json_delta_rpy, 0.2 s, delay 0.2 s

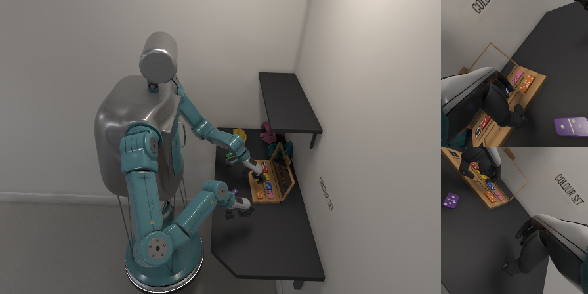R 402 -216 73, 0 0 -100, 97 25 0, 23, tips 16 21 106, 16 73 108, 6 44 74. L 476 5 49, 1 0 -100, -97 26 -1, 23, tips 17 -21 107, 16 -73 108, 7 -44 74. Base. Camera 322 -902 961, 0 79 -61, 100 2 3

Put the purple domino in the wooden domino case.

{"left": {"position": {"x": -21.1, "y": -6.0, "z": -1.9}, "rotation": {"roll": -0.5, "pitch": -0.1, "yaw": -6.5}}}
